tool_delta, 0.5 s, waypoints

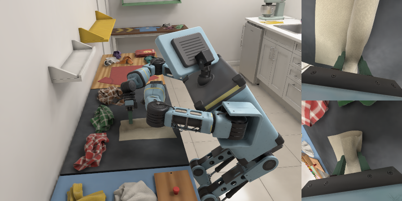R -147 767 1201, 5 83 -56, -8 56 83, 36. L 14 777 1214, 2 98 -19, -8 19 98, 37. Base. Camera 1600, -2 46 89, 100 4 0

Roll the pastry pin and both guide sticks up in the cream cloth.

R500496502484501500497 L501496500484501499498 B500500500
